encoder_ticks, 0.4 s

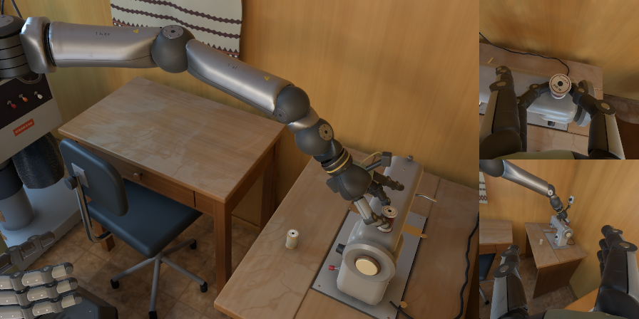R joints 16 36 -1 134 -55 -3 138, 498 -57 427, 46 88 -8, 85 -41 34, 126, tips 0 -75 145, 23 74 147, 0 74 147, -23 74 147. L joints 90 37 -103 46 -34 -6 -161, 876 435 259, 74 9 -67, 13 -99 1, 23, tips 0 21 145, 23 -83 144, 0 -19 146, -23 -83 144. Torso joints 698. Camera 902 -250 932, -37 66 -65, 87 49 1
2225,2461,2033,3575,1418,2015,3617,126,0,-75,145,23,74,147,0,74,147,-23,74,147,3068,2473,874,2573,1659,1977,214,23,0,21,145,23,-83,144,0,-19,146,-23,-83,144,698

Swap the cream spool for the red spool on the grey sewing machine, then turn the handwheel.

2225,2461,2033,3576,1418,2015,3618,126,0,-75,145,23,74,147,0,74,147,-23,74,147,3068,2475,874,2577,1659,1975,215,28,0,27,145,23,-86,143,0,-22,146,-23,-86,143,698
